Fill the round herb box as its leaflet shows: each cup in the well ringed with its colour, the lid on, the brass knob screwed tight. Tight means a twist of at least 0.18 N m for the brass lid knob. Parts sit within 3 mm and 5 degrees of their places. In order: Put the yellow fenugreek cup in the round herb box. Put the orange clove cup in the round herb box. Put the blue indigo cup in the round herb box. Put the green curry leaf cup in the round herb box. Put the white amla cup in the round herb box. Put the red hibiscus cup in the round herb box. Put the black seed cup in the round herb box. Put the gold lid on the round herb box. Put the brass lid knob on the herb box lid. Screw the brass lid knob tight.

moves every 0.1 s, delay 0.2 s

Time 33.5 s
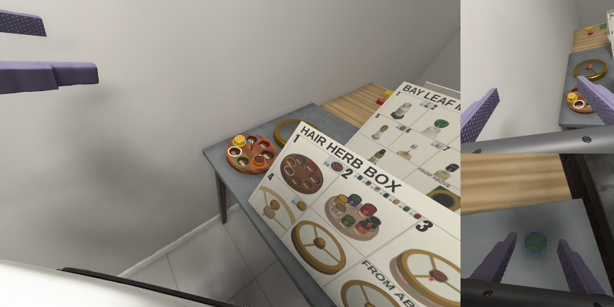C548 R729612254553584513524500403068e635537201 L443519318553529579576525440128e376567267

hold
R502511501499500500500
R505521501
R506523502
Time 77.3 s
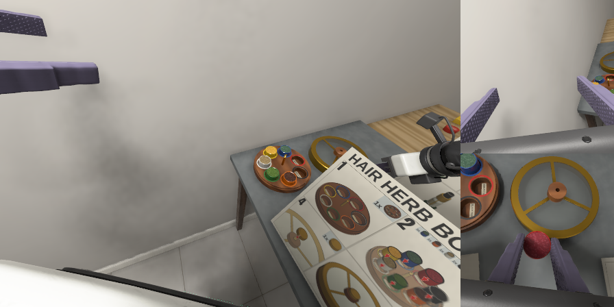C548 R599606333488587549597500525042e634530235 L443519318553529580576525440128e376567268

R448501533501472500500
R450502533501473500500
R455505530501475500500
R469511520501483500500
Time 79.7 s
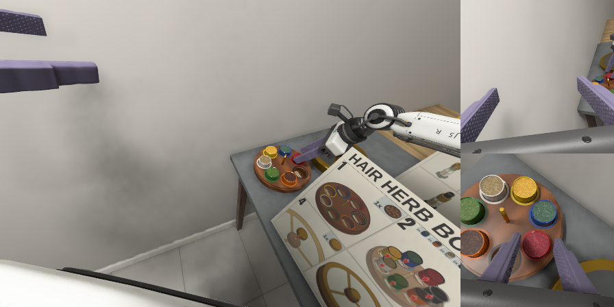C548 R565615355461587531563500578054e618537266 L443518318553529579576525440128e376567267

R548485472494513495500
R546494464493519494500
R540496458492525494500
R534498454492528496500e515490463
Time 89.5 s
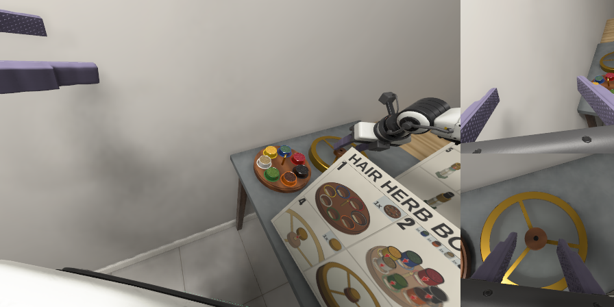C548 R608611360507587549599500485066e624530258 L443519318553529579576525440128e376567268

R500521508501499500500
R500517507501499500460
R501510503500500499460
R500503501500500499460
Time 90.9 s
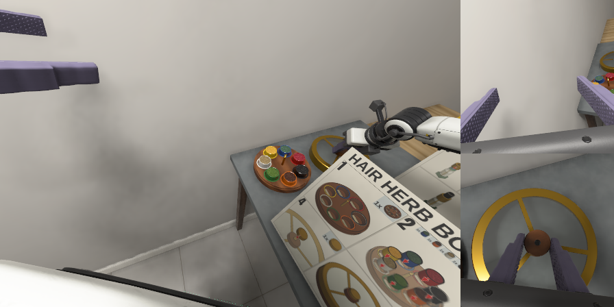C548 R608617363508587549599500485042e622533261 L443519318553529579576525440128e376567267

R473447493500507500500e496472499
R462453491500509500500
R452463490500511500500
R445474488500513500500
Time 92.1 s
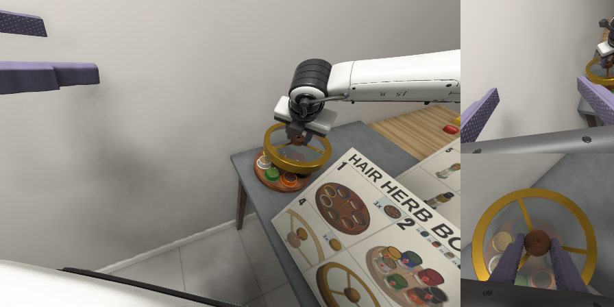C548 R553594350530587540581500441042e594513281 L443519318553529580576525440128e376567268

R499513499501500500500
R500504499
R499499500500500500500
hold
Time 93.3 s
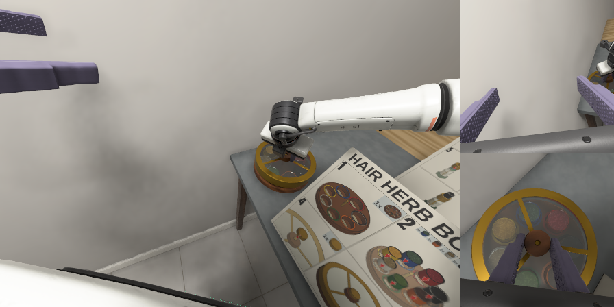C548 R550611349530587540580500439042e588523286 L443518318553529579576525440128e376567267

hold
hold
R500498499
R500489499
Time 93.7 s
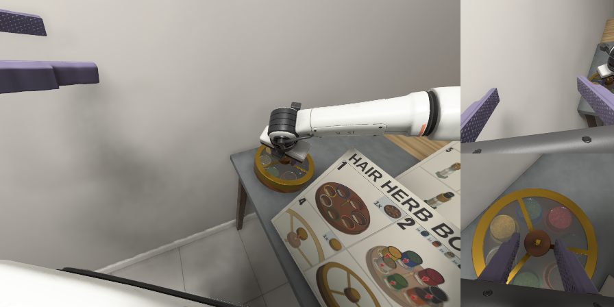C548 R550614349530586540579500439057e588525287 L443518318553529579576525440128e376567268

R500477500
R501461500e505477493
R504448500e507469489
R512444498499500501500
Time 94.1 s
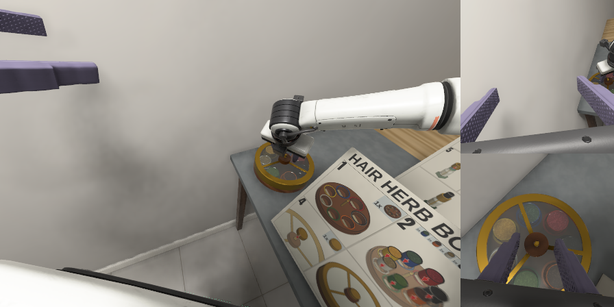C548 R550604349530586540580500439057e589519285 L443519318553529579576525440128e376567268

R522446496498500501500
R534452495498499501500
R543460494497498502500
R550470492496497502500
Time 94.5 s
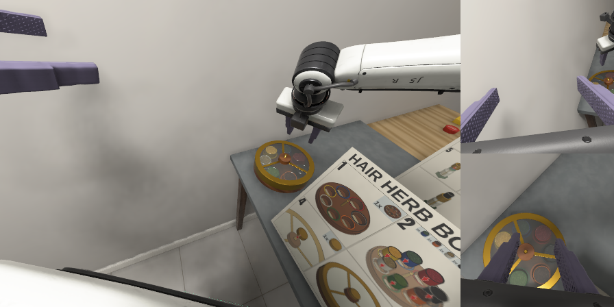C548 R559581348529587539580500440057e598508276 L443519318553529579576525440128e376567268

R555478491496497502500
R555483491497498502500e531500468
R552487492497498502500
R537496494
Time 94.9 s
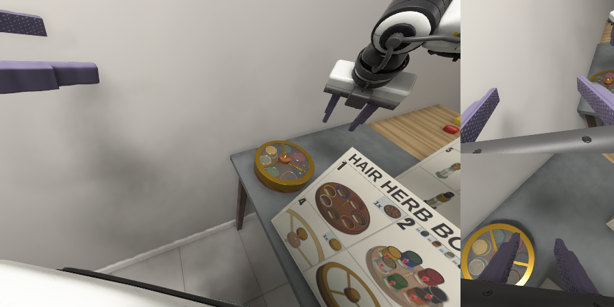C548 R579571345524590536582500443057e611507266 L443519318553529579576525440128e376567268

R521504497499500500500
R508506499499500500500
hold
hold
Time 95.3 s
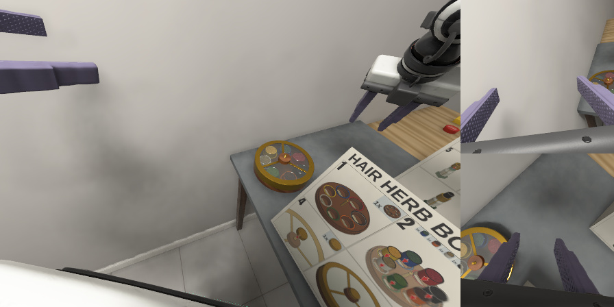C548 R593570343522591534583501445057e619509257 L443519318553529579576525440128e376567268

hold
hold
hold
R499500501
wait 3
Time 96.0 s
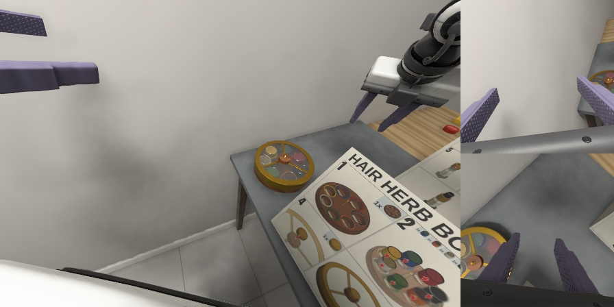C548 R593570343522592534583500445057e619510257 L443519318553529579576525440128e376567268

B498500496
B491500484
B483501468
R502499497 L501499498 B474501453
B468501442
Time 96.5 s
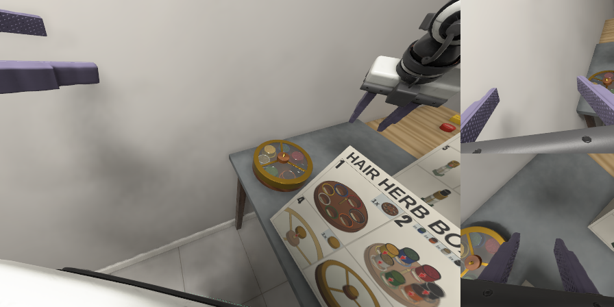C548 R593570343522592533583500445057e619509256 L443519318553529579576525440128e376567267

L501499499 B464502435
B463502433
B464502435
R500500500 B468502442
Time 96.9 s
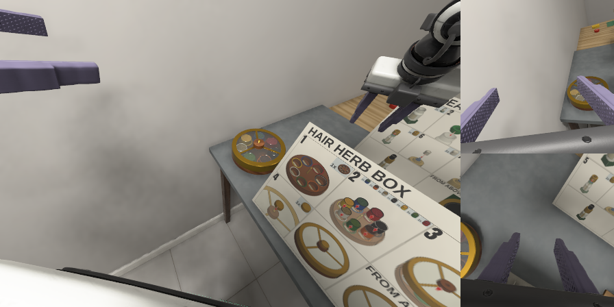C548 R593570343522592534583500445057e620510251 L443518319553529579576525440128e377567269

B474502452
R499500501 L499501501 B482501466
B491500483
R499501502
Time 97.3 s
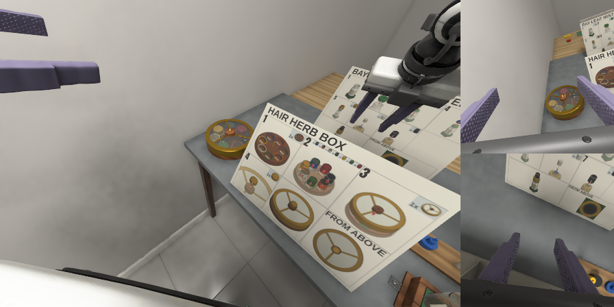C548 R593570343522591534583501445057e619510257 L443518319553529580576525440128e376567268

L499501501
hold
hold
hold
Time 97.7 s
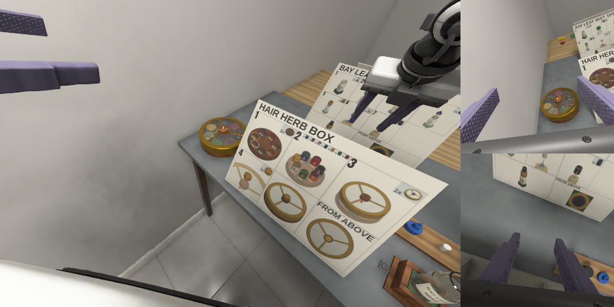C548 R593570343522592534583501445057e619510257 L443519318553529580576525440128e376567267

hold
R502501500
R510504498
R521508496500499500500
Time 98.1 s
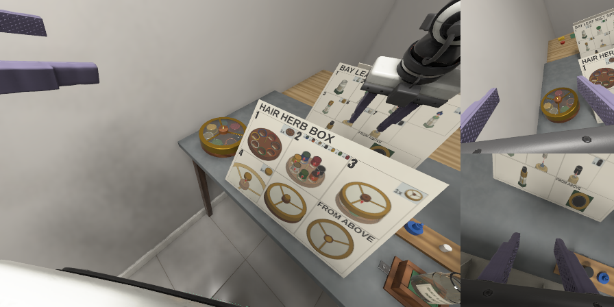C548 R593570343522592534583500445057e619510257 L443519318553529579576525440128e376567268

R536513494500498500500
R548517492500498500500
R554519491500498500500
R555520491500497500500
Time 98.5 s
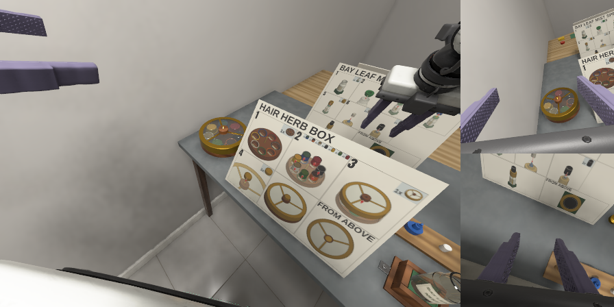C548 R605575341521592534584500446057e624513252 L443519318553529579576525440128e376567268

R556521491500497500500e513514475
R556521490500497500500
R556520490501498499500
R556521491501498499500
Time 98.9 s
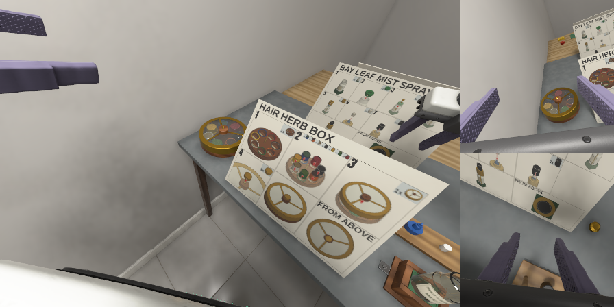C548 R629583337520592535587500450057e631520241 L443518318553529579576525440128e376567268

R555521491500497500500
R554523491500497500500
R551528491500498499500
R547535492500498499500e500510505
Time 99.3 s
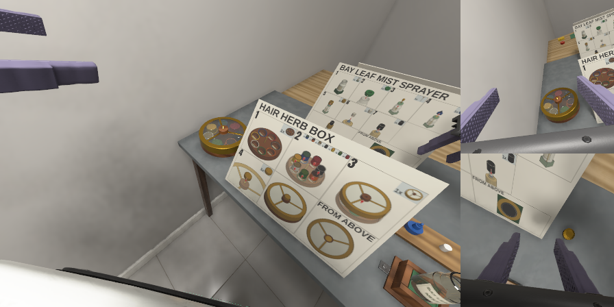C548 R657594332518592536589501454057e634528234 L443518318553529579576525440128e376567268

R537542494e499512509
R525546497501499499500e498514510
R513539499
R505526500
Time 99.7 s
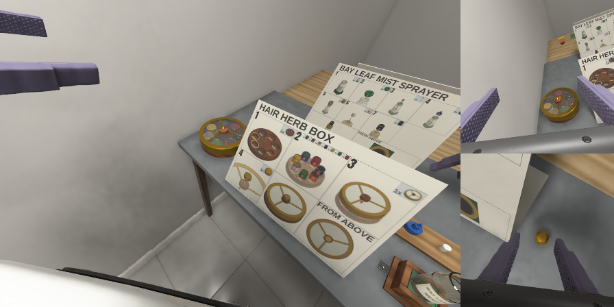C548 R673612329517592536590500456057e634534237 L443519318553529579576525440128e376568268

R500513501
hold
hold
hold
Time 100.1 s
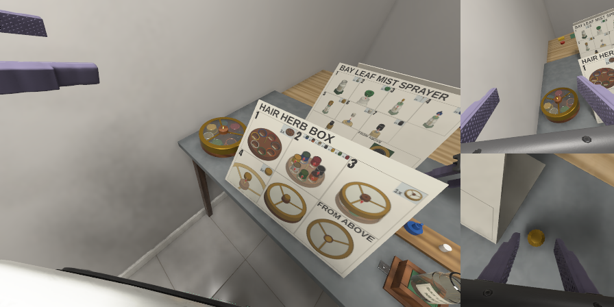C548 R675619329518591537590500456057e633536239 L443519318553529579576525440128e376567268

hold
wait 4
R501509503
R502517506
R502520507
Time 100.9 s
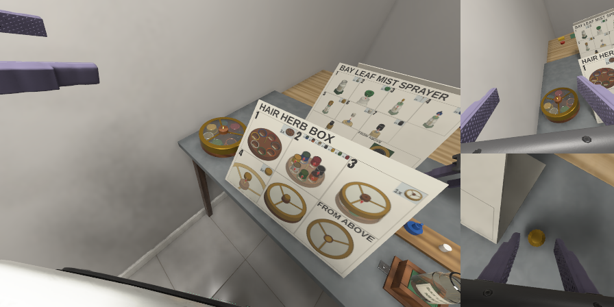C548 R675621330518591537590500456057e633537240 L443519318553529580576525440128e376567268

R503518506500500500460
R502511503500500500460
R500503501500500500460
hold
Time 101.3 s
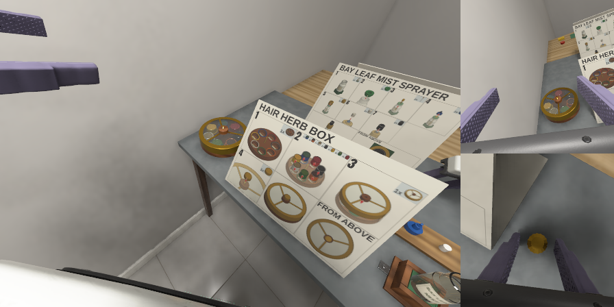C548 R676628332517592536590500456057e631540244 L443519318553529579576525440128e376567268

R500499500500500500460
R500500500500500500469
R501498500
R500489500
R500475500
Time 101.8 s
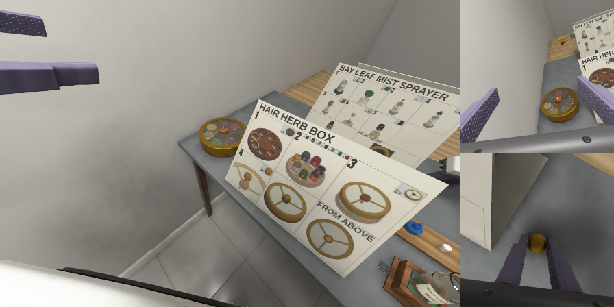C548 R675628332517592536590500456031e631541245 L443519318553529579576525440128e376567268

R498458500500499500500
R495446500500498500500
R485443502500493500500
R473447504500487500500
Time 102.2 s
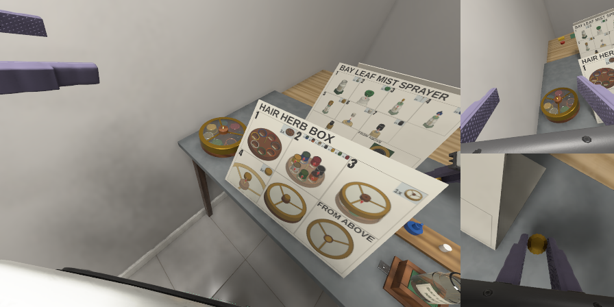C548 R675618332518591537590500457031e632536242 L443519318553529579576525440128e376567268

R459459506499481500500e501484489
R447471508499476501500
R440485508500472501500
R437495508500471501500
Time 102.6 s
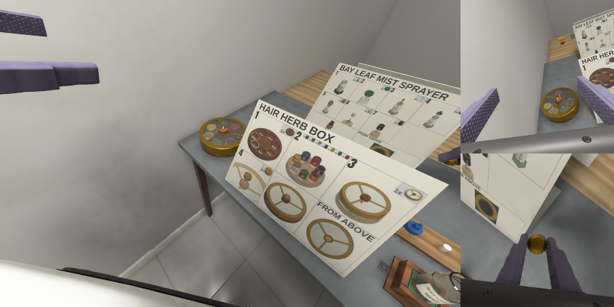C548 R664595334511591539597499474031e634529236 L443518318553529579576525440128e376567268

R436499509500471501500
R435500509500470501500
R436501509500470501500
R437500509500470501500e493494520
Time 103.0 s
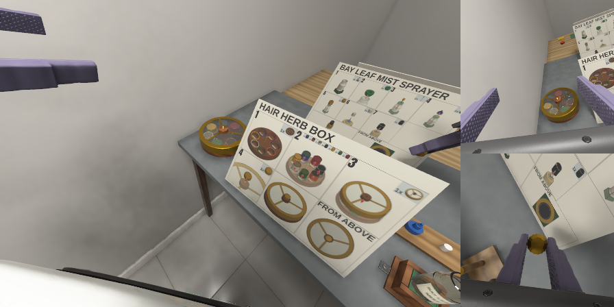C548 R637591337494591540599500516031e633527235 L443518318553529579576525440128e375567268

R437500508500471500500e491493525
R438499509500471500500
R440502508500472501500
R446505507500475501500
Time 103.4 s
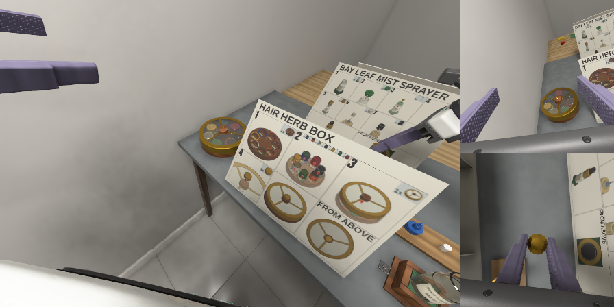C548 R606591341475592532579500562031e629526247 L443519318553529580576525440128e376567268

R465513504500484500500
R485518502500493500500
R497513501
hold
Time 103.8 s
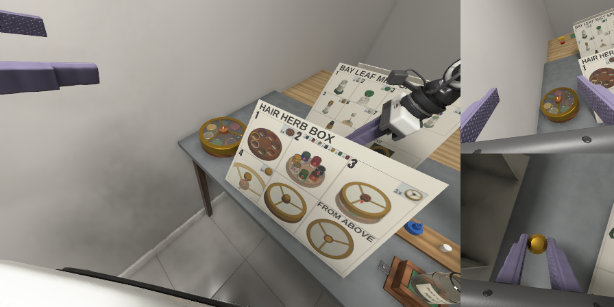C548 R588594344467592522557500582031e625528255 L443519318553529579576525440128e376567267

hold
hold
B502500504
B509500516
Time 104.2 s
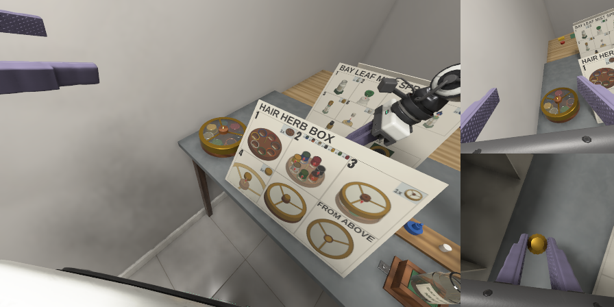C548 R587598344466591522555500583031e625529256 L443519318553529579576525440128e376567268

R500500500 B517500532
R499501502 L499501502 B525501546
R498501502 B532502557
B536502565
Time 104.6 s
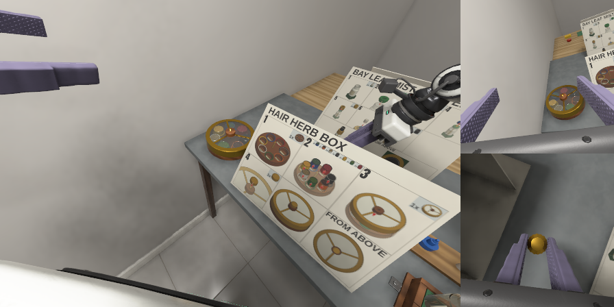C548 R587598344466591522555500583031e625529252 L443519318553529580576525440128e377567269

L499501501 B537502568
R500499500 L499500500 B535502566
B532502559
R500499500501500500500 B526502549
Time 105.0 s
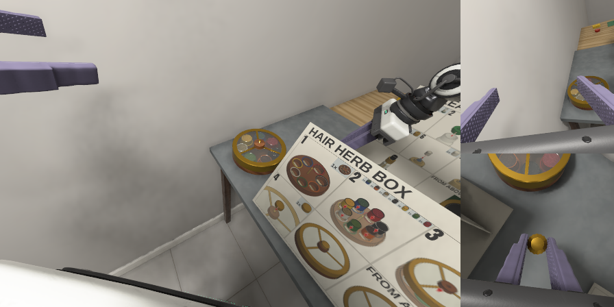C548 R586598344466592522555501583031e625529251 L443519318553529579576525440128e377567269

R501499499 B519501535
R501499498 B510500519
L501499498
R502499498 L502499499
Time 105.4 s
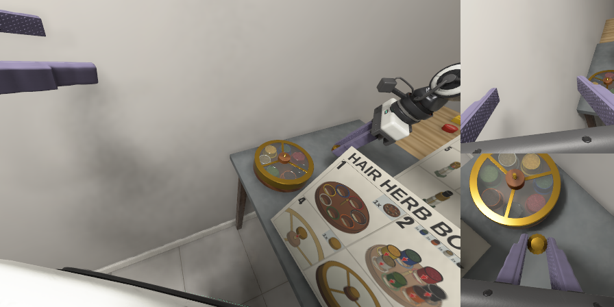C548 R587598344466592522555500583031e625529254 L443519318553529579576525440128e377567267

hold
hold
hold
R492500501500496500500
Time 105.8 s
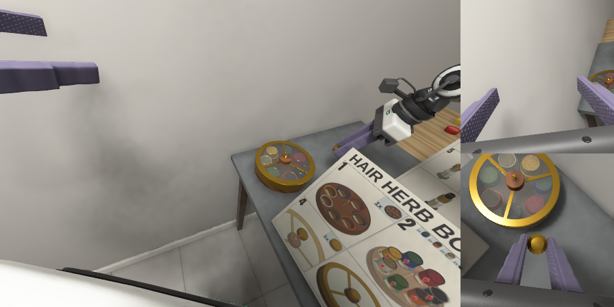C548 R587597344466591523555500583031e625529255 L443518318553529580576525440128e376567268

R481500502500491500500
R468501505500485500500
R457501506500480500500
R450501506500477500500
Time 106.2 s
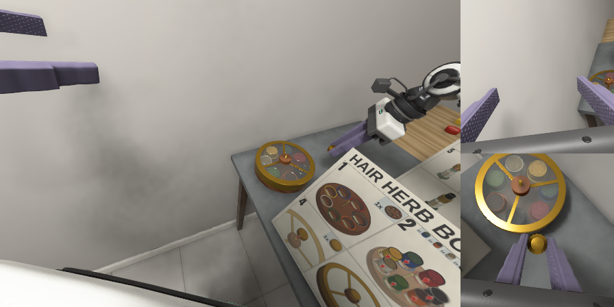C548 R581598345464591519547500588031e624529258 L443519318553529580576525440128e376567268

R448501507500477500500
R450504507501478500500
R456508506501480500500
R472512503500487500500
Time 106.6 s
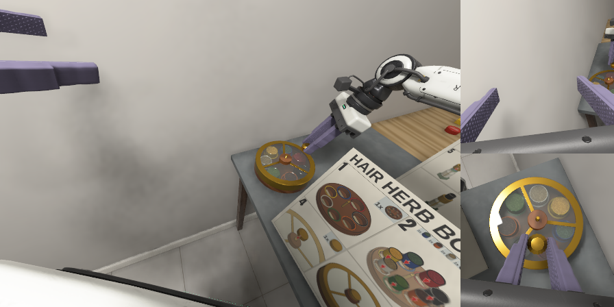C548 R560598348460591506515500599031e613531271 L443519318553529580576525440128e376567268

R488514501500494501500
R497509501
hold
hold
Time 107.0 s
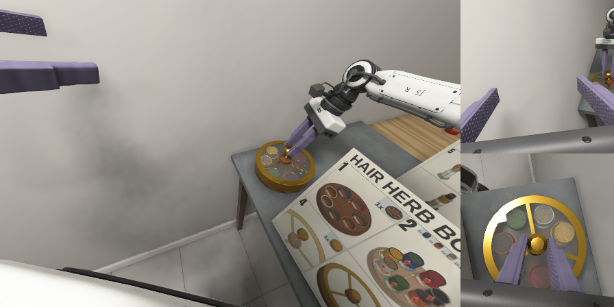C548 R549604349459591499498500600031e604534279 L443519318553529580576525440128e376567268

hold
R501500500
hold
R501500499
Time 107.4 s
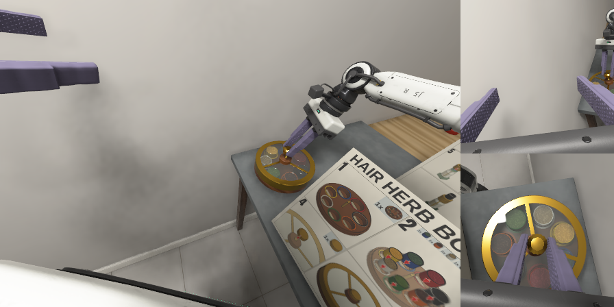C548 R549604349459591499498500600031e603535279 L443519318553529579576525440128e376567268

R501500499e500495500
R501500499e501496499
hold
hold
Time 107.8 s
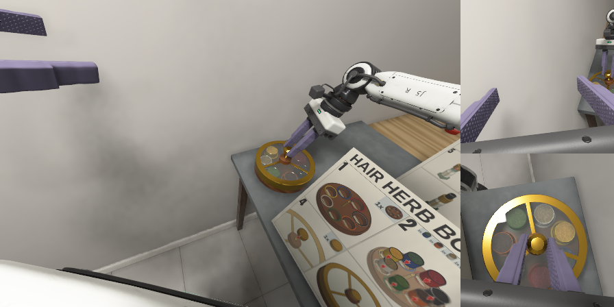C548 R550604349459591499498500600031e604534279 L443518318553529579576525440128e376567268

hold
R499505501
R499511501
R499513500
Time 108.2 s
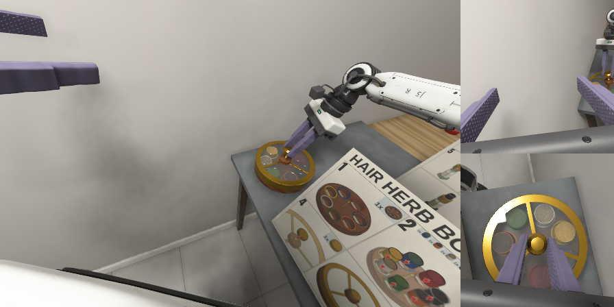C548 R550604349459591499498500600031e604534279 L443519318553529579576525440128e376567268

R500511500500501499500
R500506500500508499500
R500502501500517500500
R501502501500526500500
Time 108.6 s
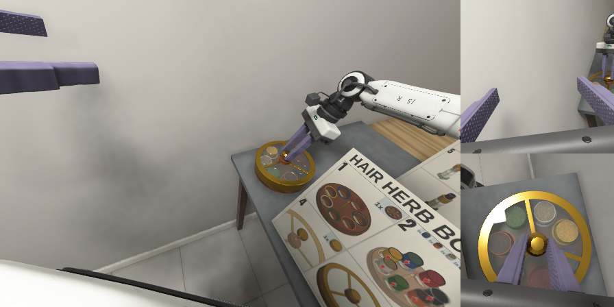C548 R549609349459591500500500600031e603536279 L443519318553529579576525440128e376567268

R501502501500531500500
R501502501500533500500
R501502501500534500500
R502502501500534500500e504480494
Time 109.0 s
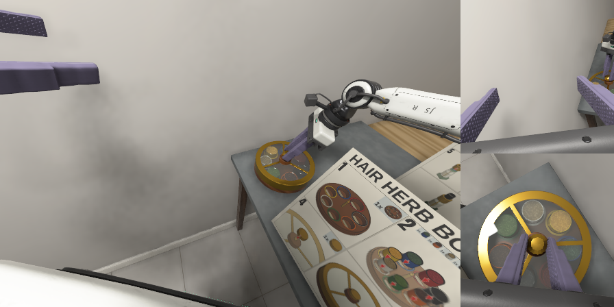C548 R549609349463591516539500592031e610534275 L443519318553529579576525440128e376567268

R502502501500533500500
R502502501500533499500
R502502501500534499500
R502502501500534499500
